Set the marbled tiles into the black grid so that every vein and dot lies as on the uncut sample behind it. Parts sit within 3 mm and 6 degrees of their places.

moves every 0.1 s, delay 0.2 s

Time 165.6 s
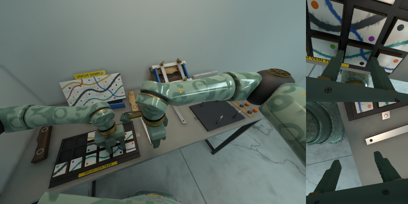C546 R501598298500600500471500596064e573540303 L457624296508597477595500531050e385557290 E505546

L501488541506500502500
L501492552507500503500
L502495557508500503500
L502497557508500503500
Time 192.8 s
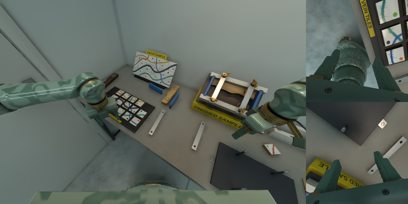C549 R592598293499600501402500480064e638538240 L448609317500600500592500539064e383546286 E500549

R551499509499545499500e498504485
R550499514499545499500e499504494
R550499519500545499500e499502502
R550500523500544499500
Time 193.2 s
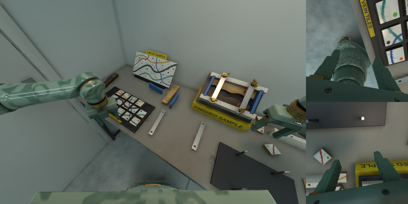C549 R616597296499600500416499554064e638540227 L448609317500600500592500539064e383546286 E500549

R549502527500543500500
R548504530500542500500
R548509534500540499500
R546515536499538499500
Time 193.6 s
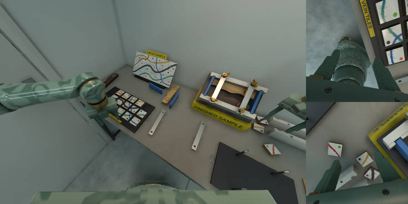C549 R638598307499600500467500594064e638539235 L448609317500600500592500539064e383546286 E500549

R541525536500535499500
R536534534500531499500
R527539526500523499500e486508544
R517540517501514499500e487512533
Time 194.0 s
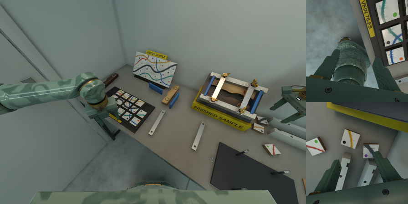C549 R654606320499600499514501599064e636537249 L448609317500600500592500539064e383546286 E500549

R509533508501507499500
R504523502501503499500
R502511501
R501503500
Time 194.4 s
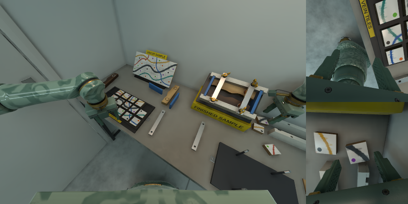C549 R660623326499600500532501595064e631543265 L448609317500600500592500539064e383546286 E500549

hold
hold
R499506500
R499513500500499500500
R499514500
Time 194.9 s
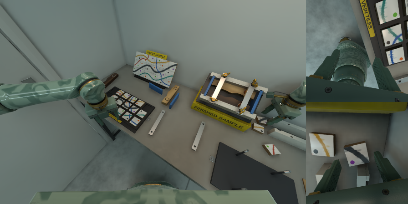C549 R661624326500600500532500595064e630544266 L448609317500600500592500539064e383546286 E500549

R500512500
R500507500
R500503500500500499472
hold
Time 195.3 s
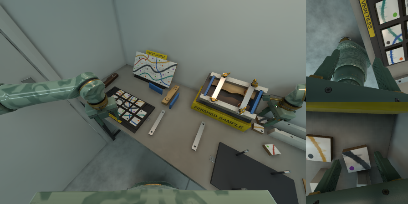C549 R661630326500600500531500595064e629547268 L448609317500600500592500539064e383546286 E500549

R500500499500500500500
hold
R500499499500500500490
R500491499500500500490
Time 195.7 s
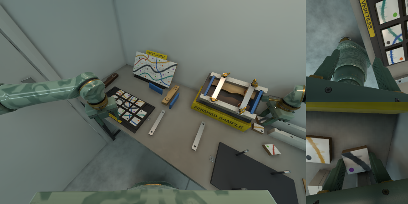C549 R661630326500600500531500595045e629547268 L448609317500600500592500539064e383546286 E500549

R500481500
R500471500
R499462500
R497449500
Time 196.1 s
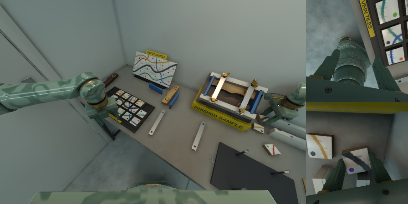C549 R660623326500600500531500595045e631543265 L448609317500600500592500539064e383546286 E500549

R495439500
R492436501
R487436501
R481438502
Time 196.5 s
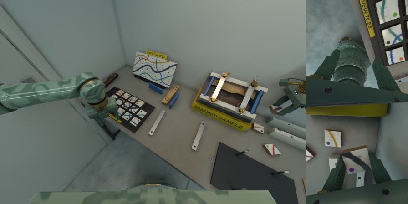C549 R659601327500600500532500595045e633537260 L448609317500600500592500539064e383546286 E500549

R474441503499501500500
R462450505499502500500e496479502
R451461506499502500500e496483503
R442476507499502500500e496491505
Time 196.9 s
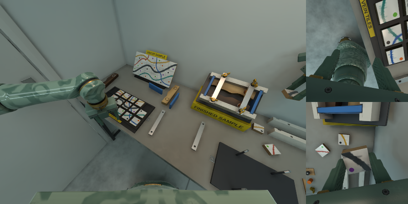C549 R647573329500600500534500594045e633526258 L448609317500600500592500539064e383546286 E500549

R438491508499503501500e495496510
R435499509500503501500e493496515
R434501509500503501500
R434502508499503501500
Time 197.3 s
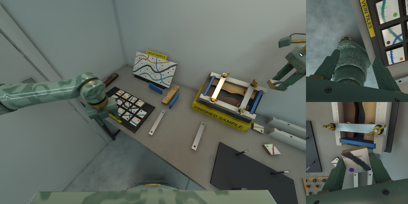C549 R621567333501600500538499593045e631523262 L448609317500600500592500539064e383546286 E500549

R434503508499503501500
R434504508500503501500
R434505508500503501500
R434507508500503501500
